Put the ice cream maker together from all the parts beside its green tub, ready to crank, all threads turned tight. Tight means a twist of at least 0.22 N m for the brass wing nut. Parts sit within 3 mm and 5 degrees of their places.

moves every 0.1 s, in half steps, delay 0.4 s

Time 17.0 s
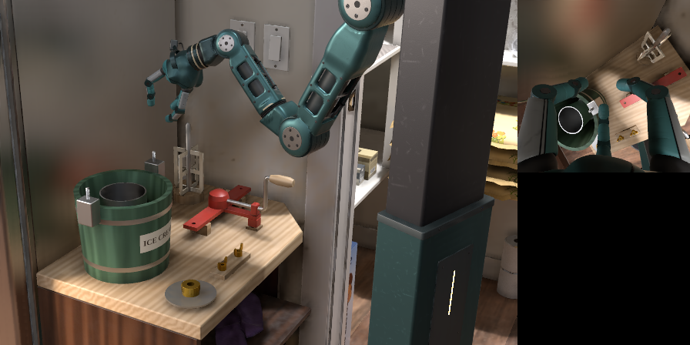C523 R451656718460588526591542497047t500465652i526515652m474515652e530653669

R507534572478516477500i505503501m495503501
R505538567481514477500
R502542558482512478500t500499501
R501544548485512481500i501501501
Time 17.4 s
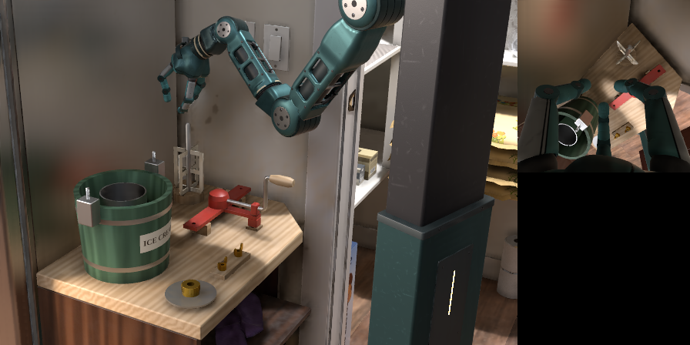C523 R456660738475595519593529478036t500470652i521512651m479512651e525646682

R502540531491508487500
R500532514496504493500
R501520504
R500506500
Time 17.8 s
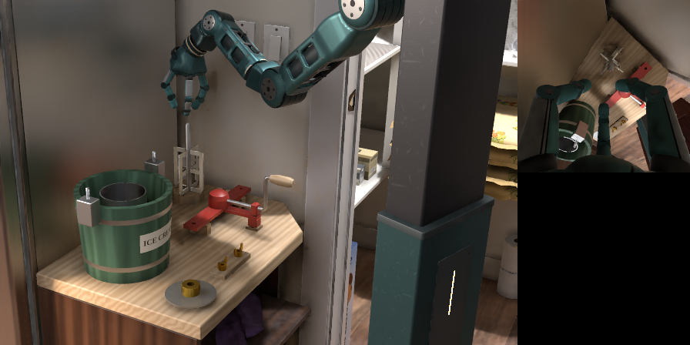C523 R458668752493600505593508465043t500469652i526515652m474515652e518633694

hold
hold
hold
R500512506t500505500i495497500m504498501
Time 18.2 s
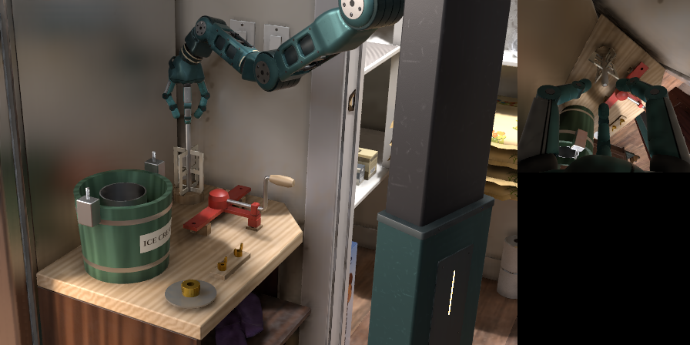C523 R459675756500600500592500460044t500469653i526515653m474515652e516627698

R501526510499500501500
R503538509t500506500i495497500m504498500
R501542504t500505500i495497500m505497500
R500538500t500505500i495497500m505497500
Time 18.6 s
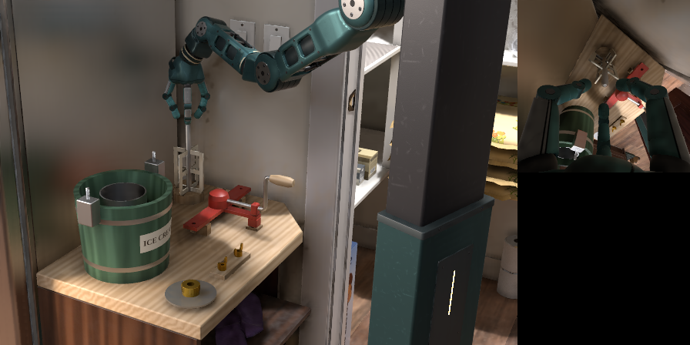C523 R459675756500600500592500461044t500470653i526515653m474515652e516627698

R500526500t500505500i495497500m505497500
R500514500t500505500i495497500m505497500
Rt500505500i495497500m505497500
Rt500505500i495497500m505497500
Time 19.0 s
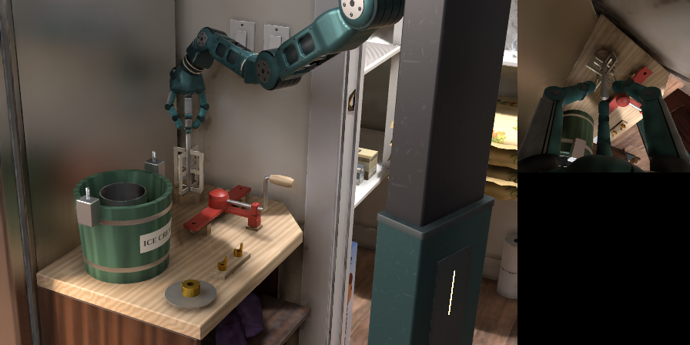C523 R459683758499600499592500460030t500477653i520511653m479512653e516626699

Rt500505500i495497500m505497500
Rt500505500i495497500m506497500
Rt500505500i499499499m501499499
Rt500502499i496498498m504498498
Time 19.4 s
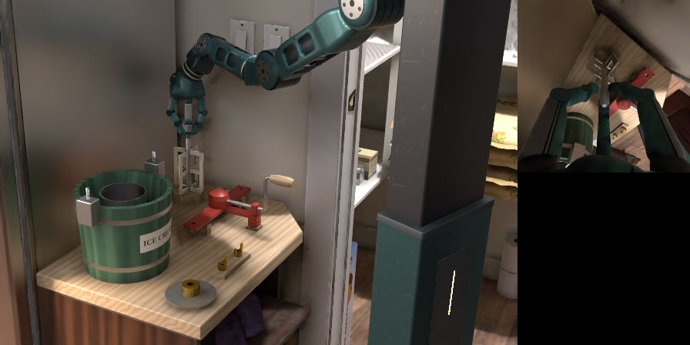C523 R459686758499600500592501461017t500483653i514508653m485509653e516626699

Rt500505497i491495495m508495495
Rt500507495i487493493m513493493
Rt500508495i486492492m514492492
Rt500508496
Ri487493493m513493493
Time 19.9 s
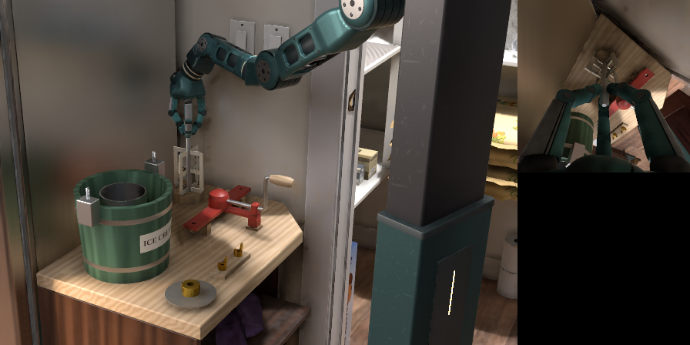C523 R459686758499600500592501460011t500488653i512507654m487508654e516626699

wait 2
R500484500
R501466499
R500448497
R502436493
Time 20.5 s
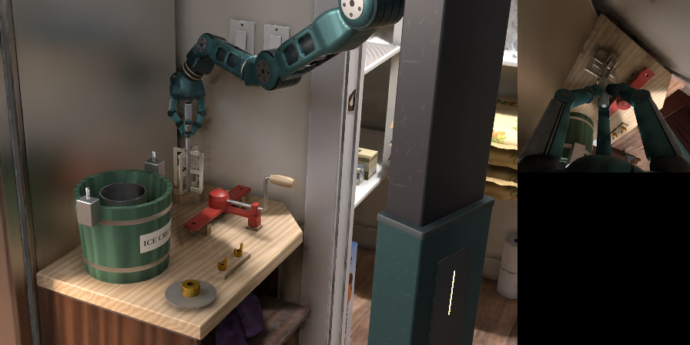C523 R459686758499600500592500460009t500488652i511506653m488507653e516626699

R504420480501498501500
R505410465503496503500
R506404456501496504500
R503404451500496503500
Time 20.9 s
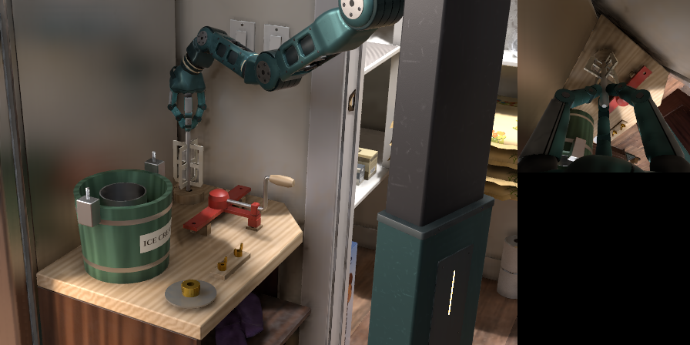C523 R459680758499600500592501460009t500488652i511506653m488507653e516627699

R500404448500494503500
R498406445501492504500
R492410442501492504500
R485414437500490503500
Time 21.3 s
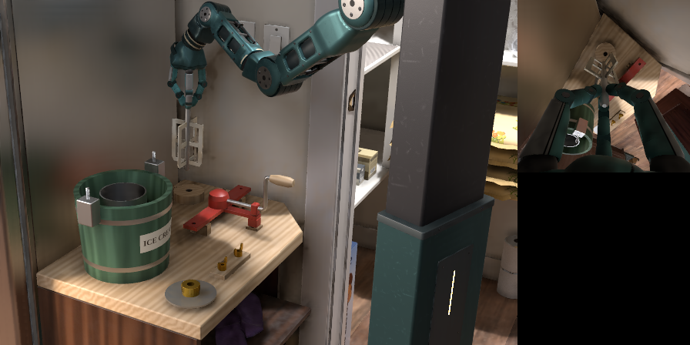C523 R460662751497600501593503462009t500488652i511506653m488507653e517630696

R474420431498488504500
R463430425498484504500
R452444422500482503500
R445458420500480503500
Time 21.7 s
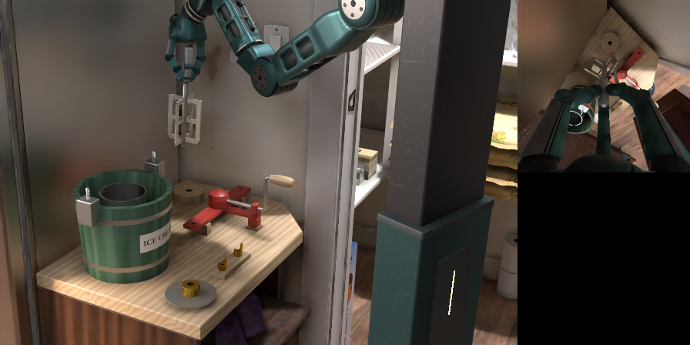C523 R459642740493600503594507467009t500488652i511506653m488507653e513628695

R442470417500478503500
R442478412501476501500
R448484409500476500500
R454486406499476499500
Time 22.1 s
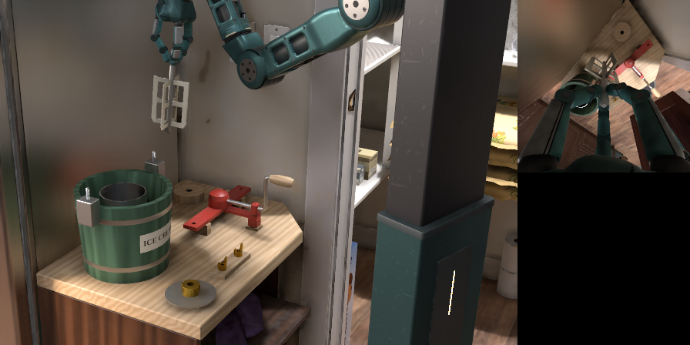C523 R452627724490600502597510478009t500488652i511506653m488507653e505623692

R462490401499474499500
R468500398500474497500
R478516400502474496500
R484532403500476494500
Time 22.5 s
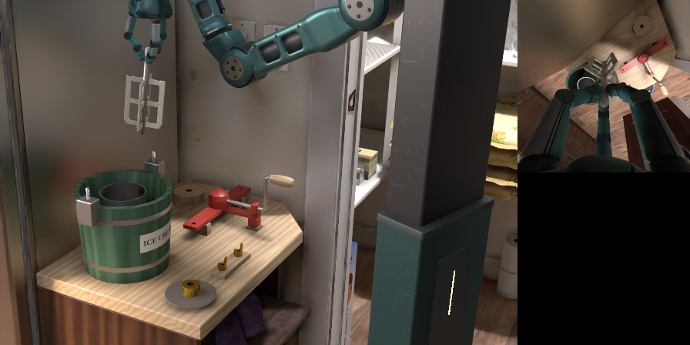C523 R439622706489599501599511495009t500488652i511506653m488507653e496620683

R490548413500478492500
R495558428500480492500
R497558453499486493500
R499550476499492496500
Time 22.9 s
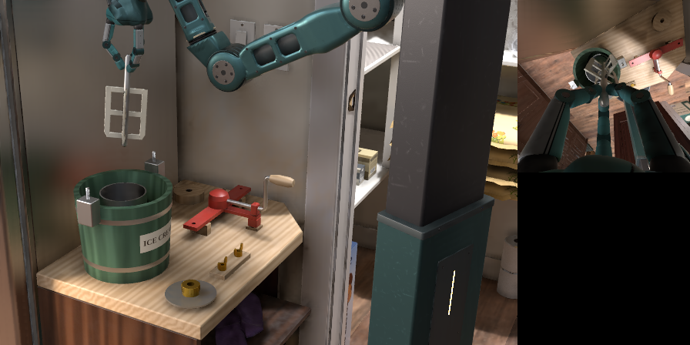C523 R432623684492600499599508514009t500488652i511506653m488507653e490620672

R502536490
R501524499500500500500
R501510501
R500502500
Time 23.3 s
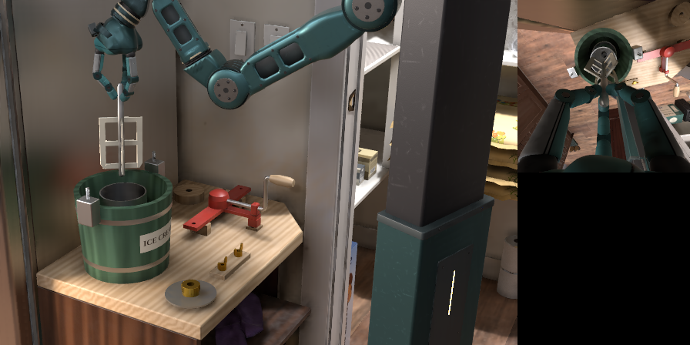C523 R430635668498600499596502528009t500488652i511506653m488507653e491626662

hold
hold
hold
hold
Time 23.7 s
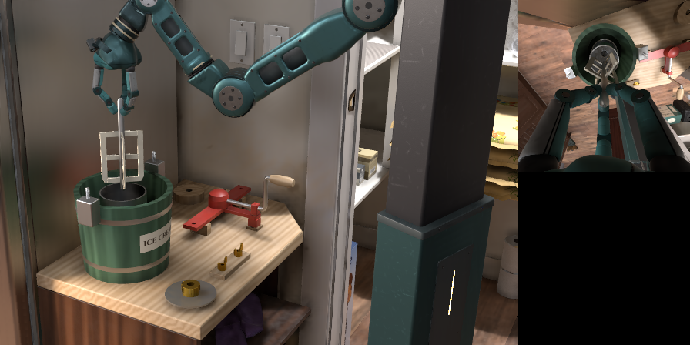C523 R430641667499600499596501529009t500488652i511506653m488507653e494629661

hold
hold
R501496501
hold
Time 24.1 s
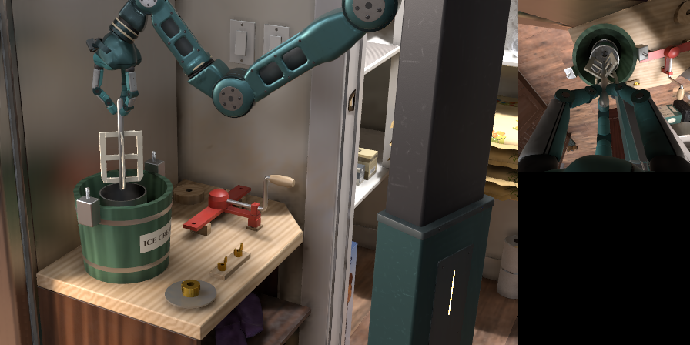C523 R430641667499600499596501529009t500488652i511506653m488507653e494629661

Ri486494492m513494493
Ri486494492m513494493
Ri486494492m513494493
R499504499501498499500i486494492m513494493
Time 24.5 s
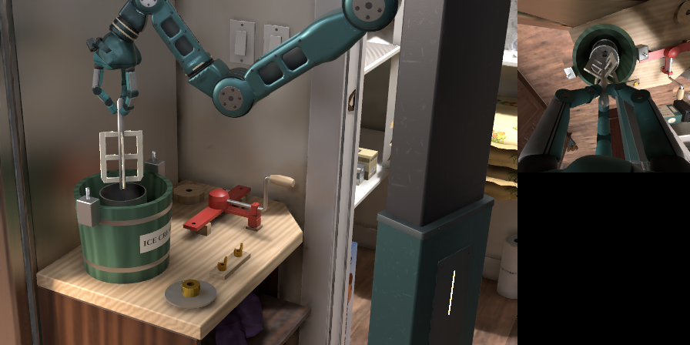C523 R430640667499600499596501529009t500488652i511506653m488507653e494629661

R496514498503496497500i486494492m513494493
R496522498504492496500i486494493m513494493
R497528500503484497500i486494493m513494493
R500532500500478500500i486494492m513494493
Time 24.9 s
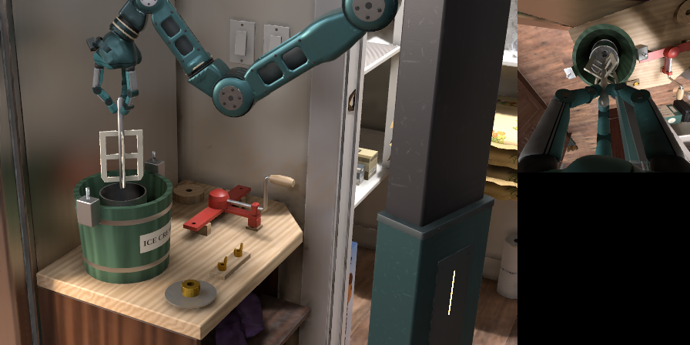C523 R430640667499600499596501529009t500488652i511506653m488507653e494629661

R501536501499476501500i486494492m513494493
R501538501500476500500i486494492m513494493
R503538500500476500500i486494492m513494493
R501536499500474500500i486494492m513494493
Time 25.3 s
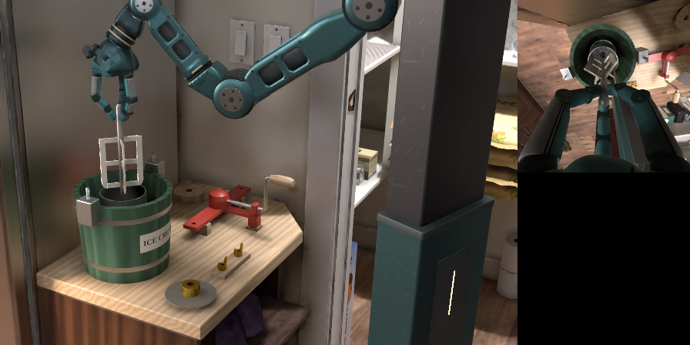C523 R429645667501600501593498535009t500488652i511506653m488507653e494630661

R501538499500474500500i486494492m513494493
R500536500500474500500i486494492m513494493
R500536500500476500500i486494492m513494493
R500538500499476501500i486494492m513494493
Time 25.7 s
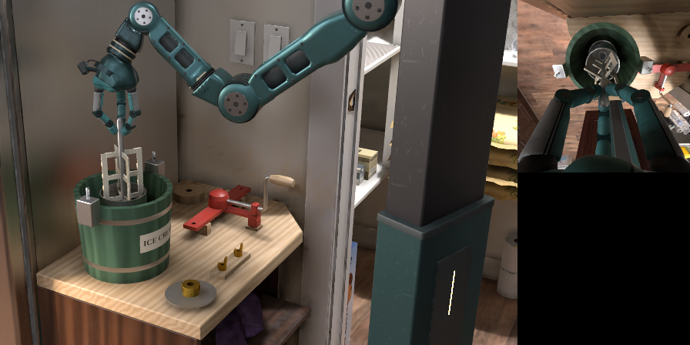C523 R430653667501600501586498552009t500488652i511506653m488507653e497633661

R500538500499474501500i486494492m513494493
R501536501500474500500i486494492m513494493
R501536499500476500500i486494492m513494493
R501538499500476500500i486494492m513494493
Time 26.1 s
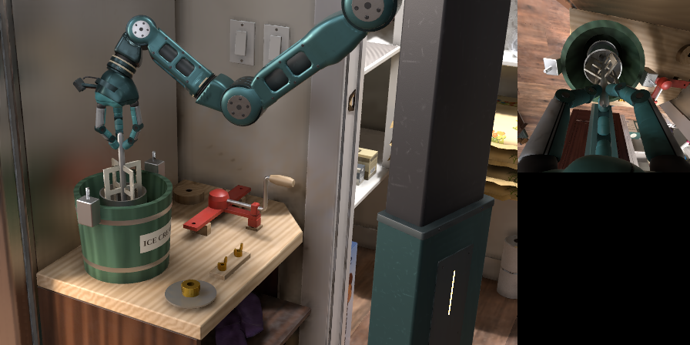C523 R430662667501600502574498567009t500488652i511506653m488507653e498634662

R500538500500474500500i486494493m513494493
R500532500500476500500i486494492m513494493
R500528500500480500500i486494492m513494493
R503522500500486500500i486494492m513494493
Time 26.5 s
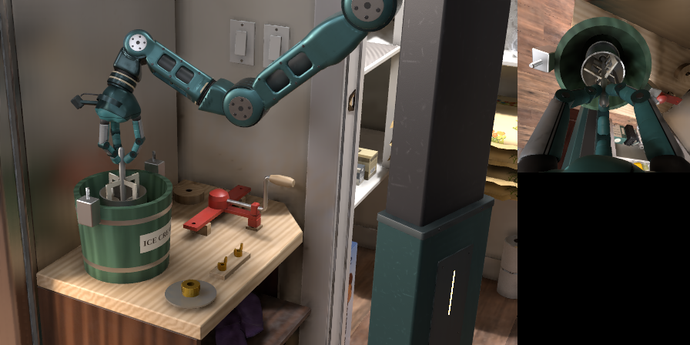C523 R430670667501600501560499580009t500488652i511506653m488507653e499635662

R503518500500492500500i486494492m513494493
R500516500500496500500i486494492m513494493
R500518500500498500500i486494492m513494493
R500512500i486494492m513494493
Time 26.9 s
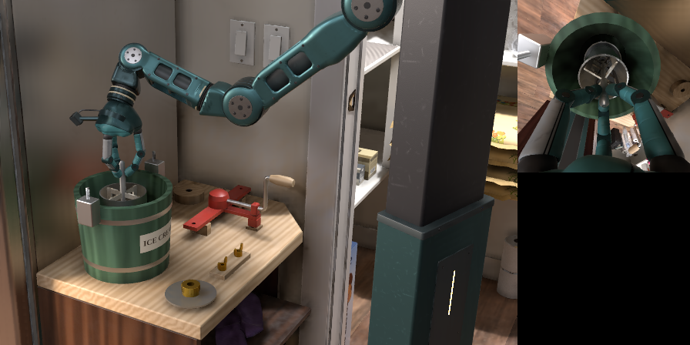C523 R430678667501600501545498589009t500488652i511506653m488507653e499634663

Ri486494492m513494493
Ri486494493m513494493
Ri486494493m513494493
R500504500i486494493m513494493
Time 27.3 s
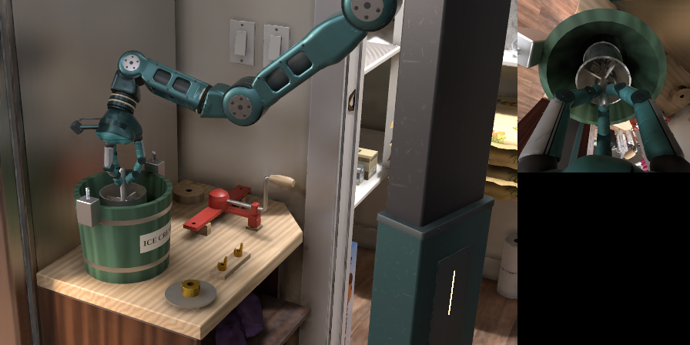C523 R430682667500600501541499591009t500488652i511506653m488507653e499635663

Ri486494492m513494493
Ri486494492m513494493
Rt500504498i493497497m507497497
R500502500t500501500i500500501m501500500
Rt500499500i501500500m499500500
R500500500t500498500i501501500m499501500
R500494500t500498499i501501499m498501499
R501482501t500497500i502501500m498501500
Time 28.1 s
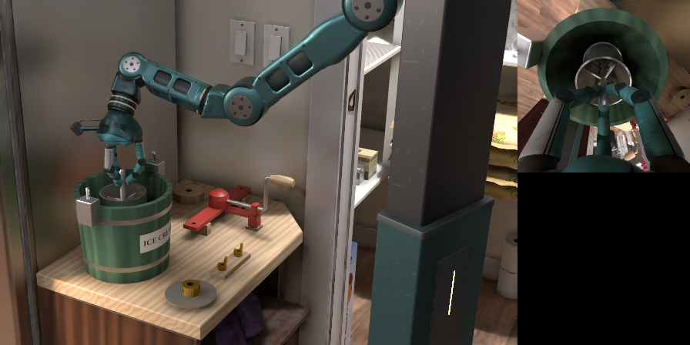C523 R430682667500600502541499591010t500488652i512507653m487507653e499635663

R500466500t500492500i507504499m493504499
R500454500t500487501i511507500m489506500
R506446495500500506500t500483500i515508499m486508499
R515440486499498517500t500482500i516509500m485509500
R526448478500498527500t500487500i512507500
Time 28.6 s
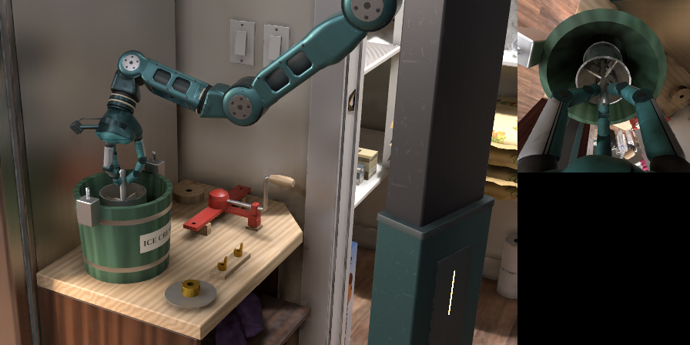C523 R430681667501600501541498591015t500485652i513508653m485508653e499634663

R535464470500498533500
R547482459499498534500
R557496444499498534500
R566512436499500531500
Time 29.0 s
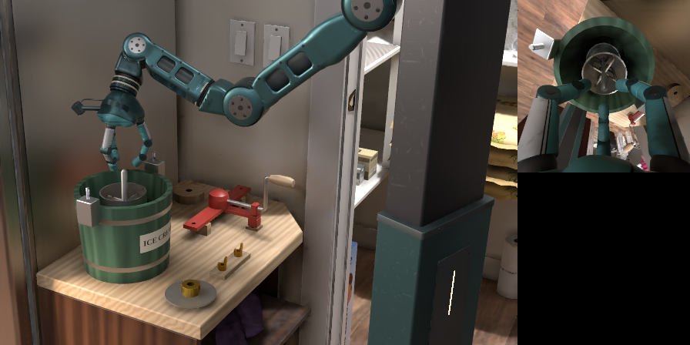C523 R431669666494600501541501591049t500467652i528516652m472516652e500636663

R570530432496502525500
R569544433494502522500
R567556437494502520500
R561568446494500511500
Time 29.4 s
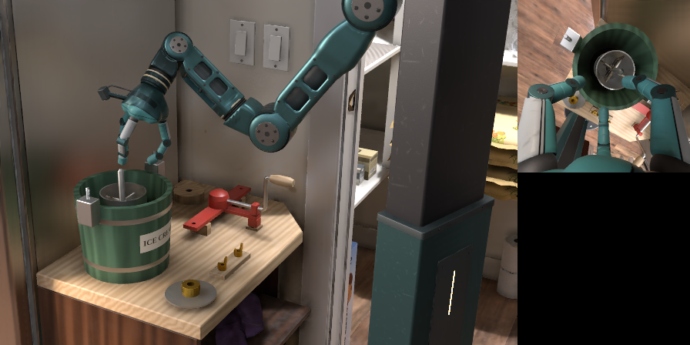C523 R440664657469595501538511592063t500460653i535520653m466520652e516649657

R552580457494500500500
R542588463496500490500
R535594467498500480500
R531596471500500473500
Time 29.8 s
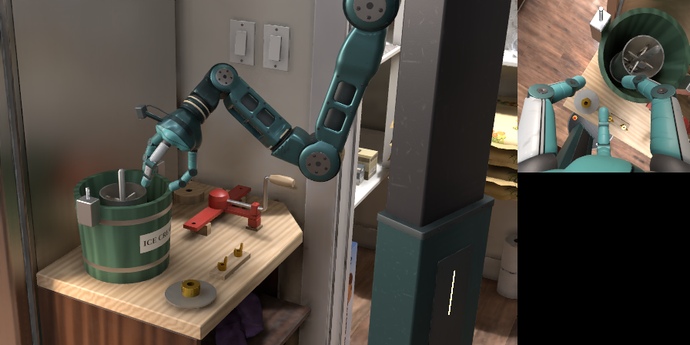C523 R454673642453588499537520591063t500460653i535520653m466520652e542660648

R526598475501500469500
R522594482500500470500
R515586486499500476500
R510570490501498483500
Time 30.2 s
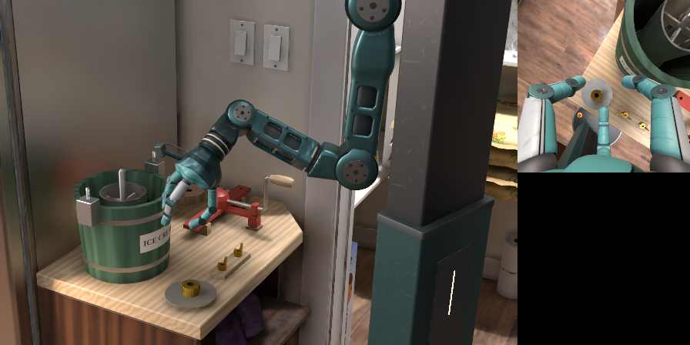C523 R464691634459591497538521590063t500460653i535520653m466520652e557662644

R506550495500498492500
R501528499500500497500
R503512500
hold
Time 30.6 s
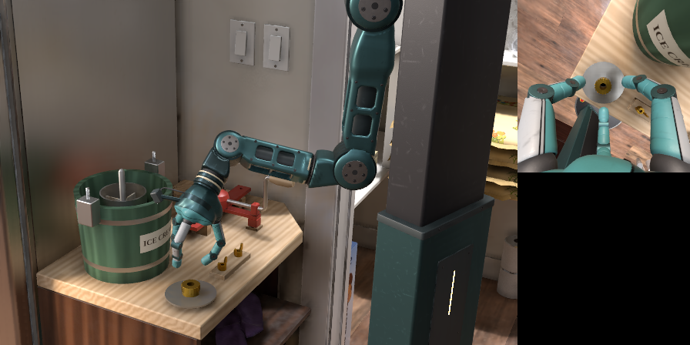C523 R469712629478598497542512590063t500460653i535520653m466520652e555662644

hold
hold
hold
R499518501t500503500i497498500m502499500
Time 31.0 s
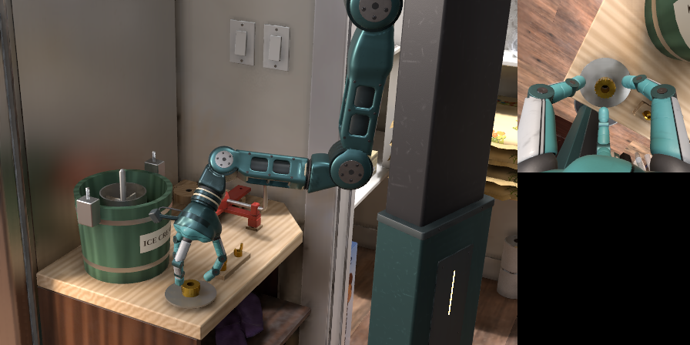C523 R470719629483598497542510590063t500460653i535520653m466520652e554662644

R500538503t500505500i495497500m504498500
R500542503499500499500t500505500
R500534503t500505500i495497500m504498500
R499520501t500505500i495497500m504498500
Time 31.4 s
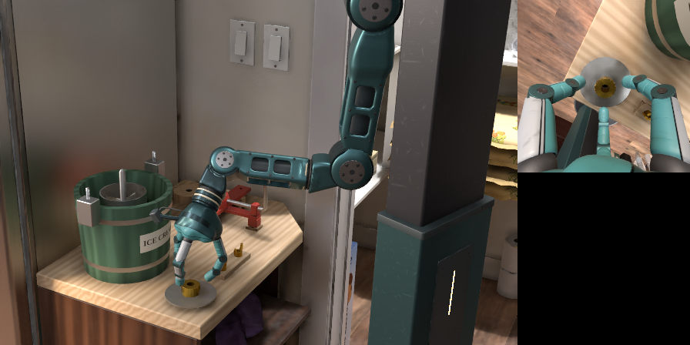C523 R470719629482598497542510590063t500460653i535520653m466520652e554662644

Rt500505500i495497500m504498500
R500504500t500505500i495497500m503498501
Rt500505500i495497500m503498501
Rt500505500i495497500m503498501
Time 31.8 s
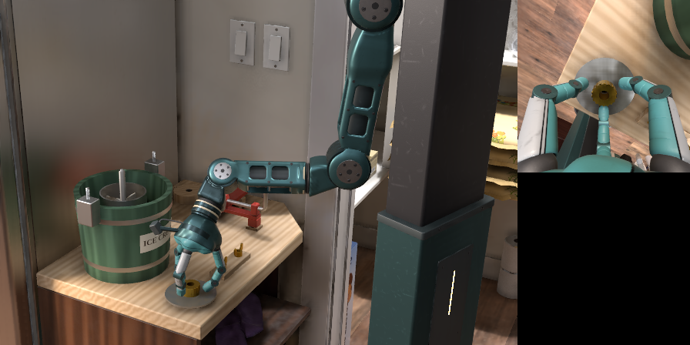C523 R470727629483599497542510590053t500465653i530517653m469518652e552662645

Rt500505500i495497500m503498501
Rt500505500i495497500m503498501
Rt500501499i498499499m501500500
Rt500507497i491495496m508496497
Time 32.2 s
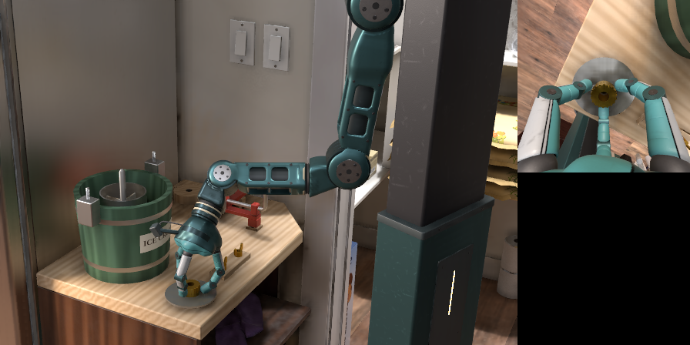C523 R470728629483599497542510590040t500472653i524514653m474515652e552662645

Rt500513494i484491491m515492493
Rt500516493i480488489m518489491
hold
hold
hold
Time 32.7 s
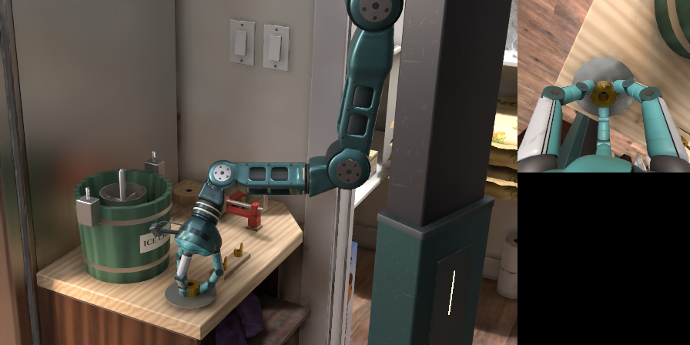C523 R470728629483599497542510590034t500475653i521512653m477513652e552662645

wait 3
R500502500
hold
hold
R500486500
R500468500
R497448500500500503500
R499432501500500506500
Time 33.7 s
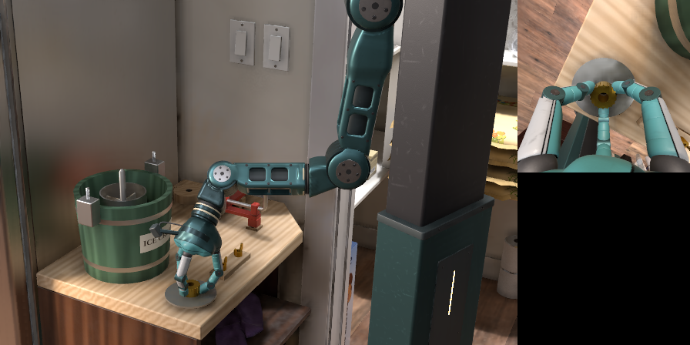C523 R470728629483599497542510590032t500476652i520511652m478513651e552662645

R497414503500500511500
R493400504499500517500
R487394507501498524500
R483394511500498530500
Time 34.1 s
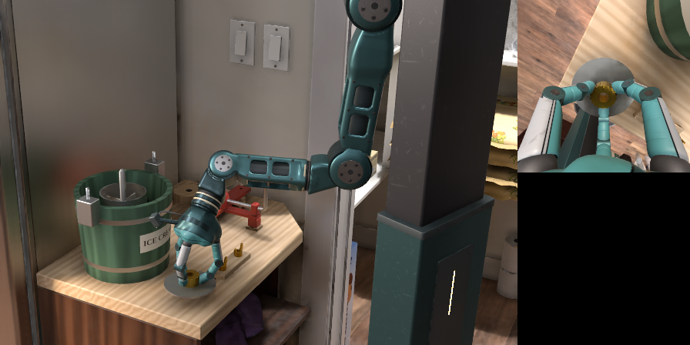C523 R470720629482598497541511590032t500476652i519511652m478513651e553662645

R478396515500498533500
R473398517500498533500
R464402526502498528500
R455408534502498520500
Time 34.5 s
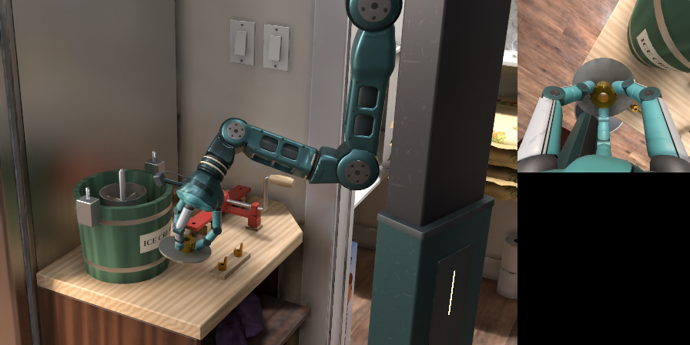C523 R468698630468595496539517591032t500476652i519511652m477513651e557662644

R446418545504498507500
R437426553504500496500
R431438561505500487500
R428448567505500479500
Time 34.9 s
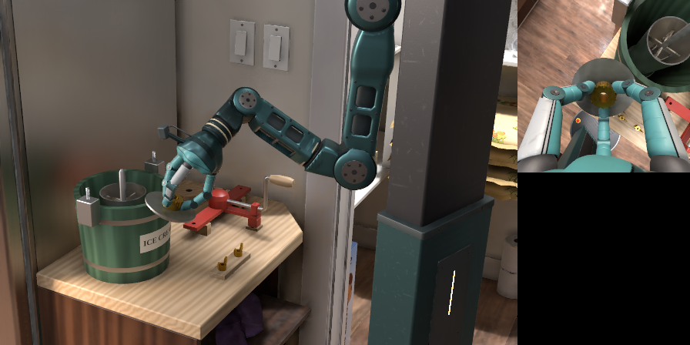C523 R460676635447585497533524591032t500476652i519511652m477513651e556662645

R428460573504500475500
R428472575501502475500
R438498569495504472500
R451520556494506470500
